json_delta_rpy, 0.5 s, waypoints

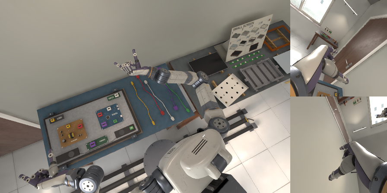R 644 -53 486, 91 4 42, 2 99 -14, 72, tips 15 -12 123, 16 105 124, 6 44 74, -10 40 66, -21 39 60. L 441 502 512, 96 18 -19, 17 -98 -9, 72, tips 15 12 123, 16 -105 124, 6 -43 74, -10 -40 67, -21 -39 60. Base. Camera 225 187 1166, 26 -26 -93, -63 -78 4

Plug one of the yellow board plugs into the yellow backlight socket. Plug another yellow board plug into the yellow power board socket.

{"right": {"position": {"x": -3.3, "y": 0.0, "z": -172.8}, "rotation": {"roll": 14.7, "pitch": 54.6, "yaw": 7.2}, "thumb": {"thumb_x": -0.2, "thumb_y": 0.3, "thumb_z": 0.1}, "index": {"index_x": 0.2, "index_y": 0.2, "index_z": 0.4}, "middle": {"middle_x": 0.0, "middle_y": 0.0, "middle_z": -0.1}, "ring": {"ring_x": 0.0, "ring_y": 0.1, "ring_z": -0.2}, "little": {"little_x": 0.6, "little_y": 0.3, "little_z": -0.2}}, "left": {"position": {"x": -0.1, "y": -0.1, "z": 0.1}, "thumb": {"thumb_x": -0.1, "thumb_y": -0.3, "thumb_z": 0.1}, "index": {"index_x": 0.2, "index_y": -0.2, "index_z": 0.4}, "middle": {"middle_x": 0.0, "middle_y": 0.0, "middle_z": -0.1}, "ring": {"ring_x": 0.0, "ring_y": -0.1, "ring_z": -0.2}, "little": {"little_x": 0.7, "little_y": -0.3, "little_z": -0.2}}, "base": {"forward": 0.0, "left": -0.1, "turn_left": 0.0}}
